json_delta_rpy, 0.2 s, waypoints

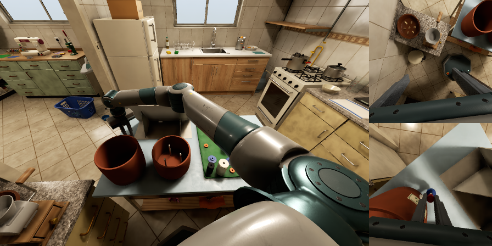R 725 -6 117, -1 0 -100, 28 -96 0, 21. L 366 483 500, 0 0 -100, 0 -100 0, 128. Base. Head -31 43. Camera 127 -40 692, 63 -38 -68, -51 -86 0

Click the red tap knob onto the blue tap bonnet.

{"right": {"position": {"x": -0.2, "y": -1.7, "z": -0.1}, "grip": 0.00}, "left": {"position": {"x": -0.2, "y": 0.1, "z": 0.0}, "rotation": {"roll": 0.1, "pitch": 0.0, "yaw": 0.0}}, "base": {"forward": 0.2, "left": 0.0, "turn_left": 0.0}}
